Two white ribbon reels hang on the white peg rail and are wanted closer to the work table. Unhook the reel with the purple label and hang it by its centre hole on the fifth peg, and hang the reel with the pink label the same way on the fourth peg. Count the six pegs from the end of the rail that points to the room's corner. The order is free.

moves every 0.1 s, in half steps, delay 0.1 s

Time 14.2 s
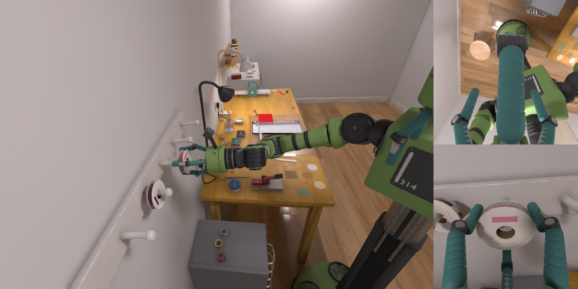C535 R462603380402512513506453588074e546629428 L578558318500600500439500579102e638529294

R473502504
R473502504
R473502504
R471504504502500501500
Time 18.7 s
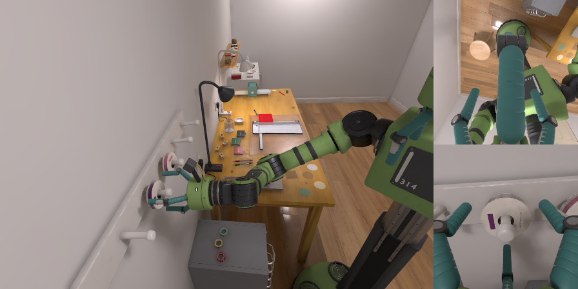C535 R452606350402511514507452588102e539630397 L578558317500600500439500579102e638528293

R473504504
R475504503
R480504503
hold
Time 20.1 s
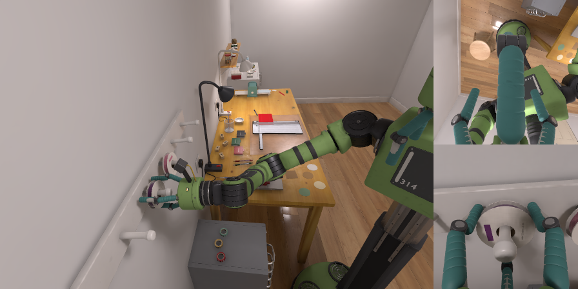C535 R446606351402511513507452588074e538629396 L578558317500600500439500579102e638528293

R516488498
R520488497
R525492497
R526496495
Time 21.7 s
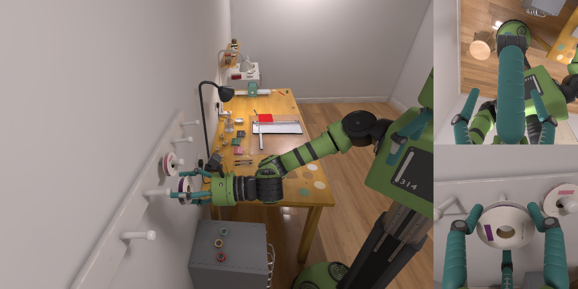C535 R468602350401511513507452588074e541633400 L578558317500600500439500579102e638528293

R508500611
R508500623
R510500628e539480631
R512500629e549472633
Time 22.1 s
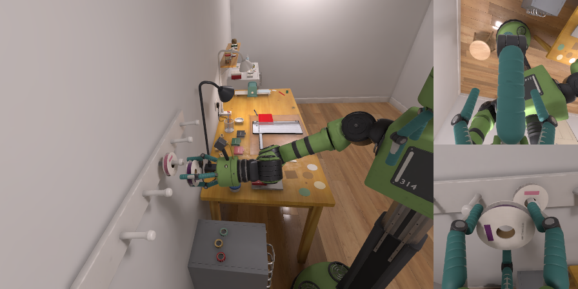C535 R471602368401511513506452588074e544633418 L578558317500600500439500579102e638528293

R514500624e558466626
R512500618e565468614
R511500609501500498500e571488588
R507502602
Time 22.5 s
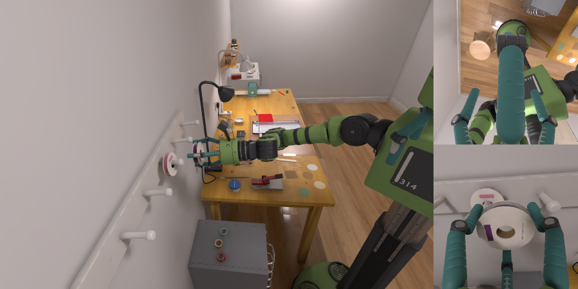C535 R473602391401511513506452588074e554627441 L578558318500600500439500579102e638528293

R497502589
R484502573e544512526
R474502550e522494520
R475504527e505480515
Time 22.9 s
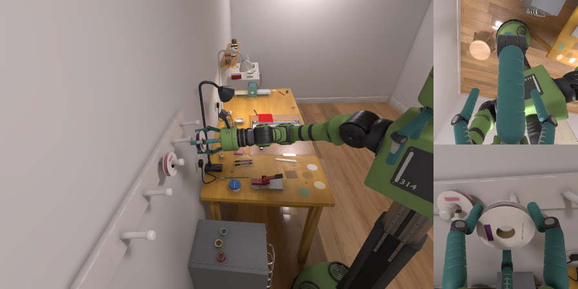C535 R473603407401512512505452588074e565630450 L578558318500600500439500579102e638529293

R481502510e496482509
hold
hold
hold
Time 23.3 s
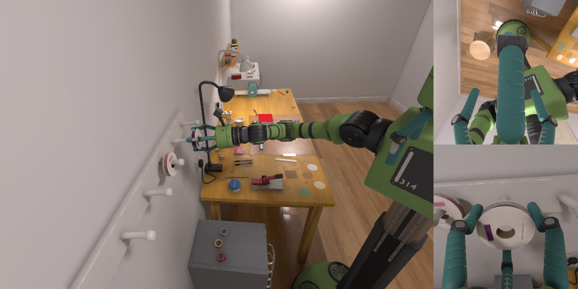C535 R469603411401511513506452588074e566627452 L578558318500600500439500579102e638528293

hold
R494500500
R487502501
R478502502
R475502503
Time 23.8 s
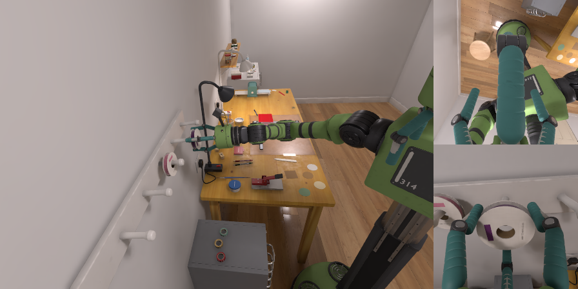C535 R469603411402511513506452588074e565626452 L578558318499600500439500579102e638528293

R473504502
R475504503
R475502503
R474502505
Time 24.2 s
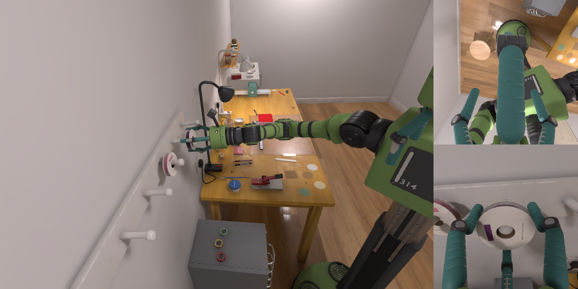C535 R464604411402512513506452588074e563624452 L578558318499600500439500579102e638528293

R471504504
R471504504
R471504504
R475508503
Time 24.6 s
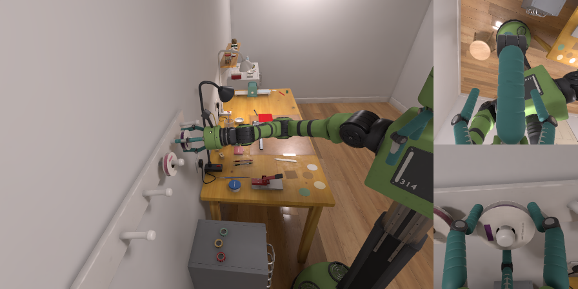C535 R459604412402511513506452588074e561622451 L578558318499600500439500579102e638528293

R480508503
R487508501
R493506502
hold
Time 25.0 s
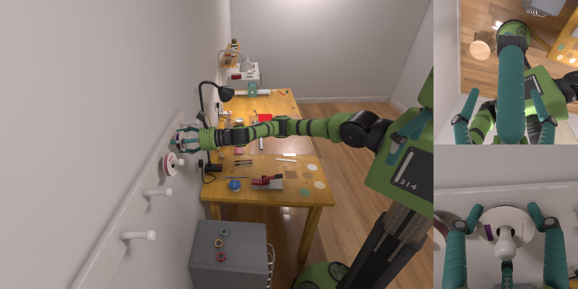C535 R455606413402512513506452588074e560620451 L578558318499600500439500579102e638528293

hold
R500500500
hold
R500500500500500500528
hold
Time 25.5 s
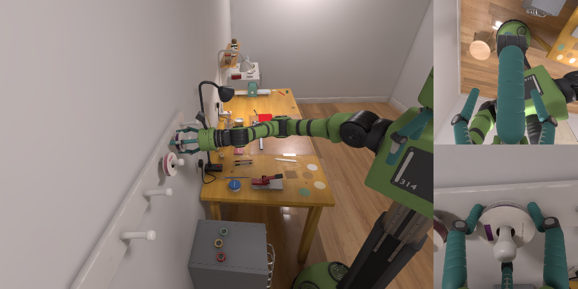C535 R454606413402512513506452588074e560620451 L578558318500600500439500579102e638528293

hold
hold
hold
R509500499
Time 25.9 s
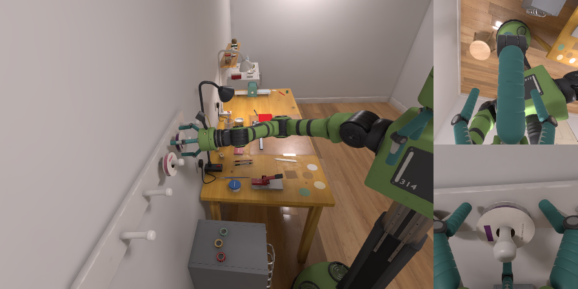C535 R455606413401511513506452588102e560620451 L578558318500600500439500579102e638528293

R520498497
R545494494
R566492491
R591490488
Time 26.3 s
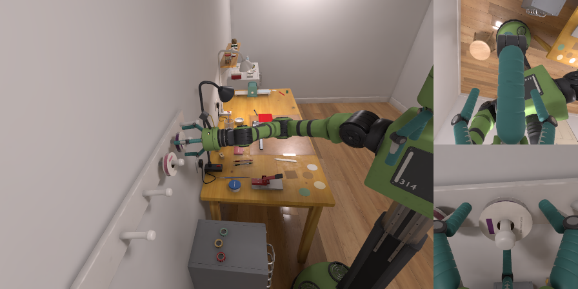C535 R461605412401512513506452588102e563623452 L578558318500600500439500579102e638528293

R604488487
R601488488
R588490489
R563494493
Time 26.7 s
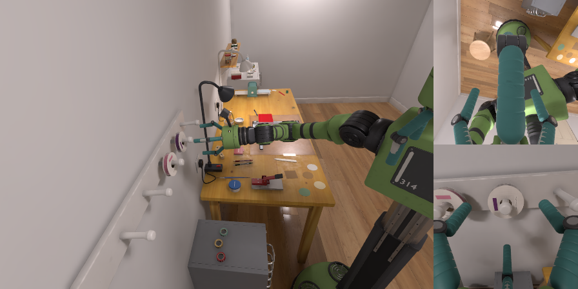C535 R477603410401511513506452588102e569629453 L578558318500600500439500579102e638528293

R540496496
R518498498
hold
hold
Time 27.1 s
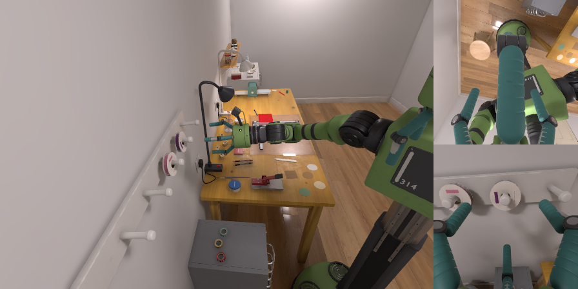C535 R484602409401511513506452588102e572631453 L578558318500600500439500579102e638528293

hold
hold
hold
hold
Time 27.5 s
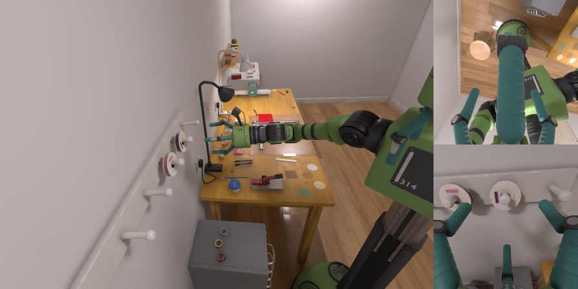C535 R484603409402511513506452588102e572631453 L578558318500600500439500579102e638528293

hold
hold
hold
hold
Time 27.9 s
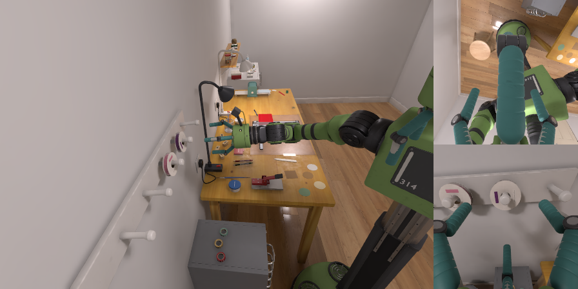C535 R484603409402511513506452588102e572631453 L578558318500600500439500579102e638528293

done
